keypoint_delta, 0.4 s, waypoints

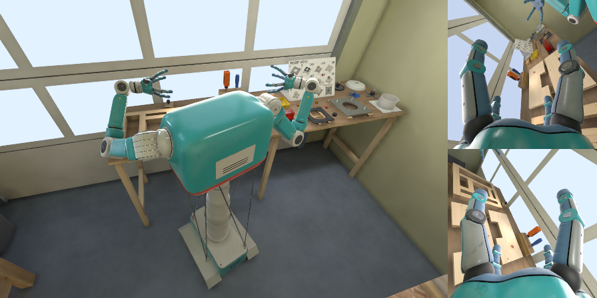R 271 536 1088, -92 7 38, 38 5 92, 126, tips 0 -73 123, 72 0 123, 0 72 123, -72 0 123. L -277 542 1016, 92 7 40, 40 4 -92, 126, tips 0 73 123, 73 0 123, 0 -73 123, -73 0 123. Base. Camera 910, 2 70 71, 100 -3 0

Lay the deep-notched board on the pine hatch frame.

R500500500500500499500500499 L501499498499500500499500500 B418493580
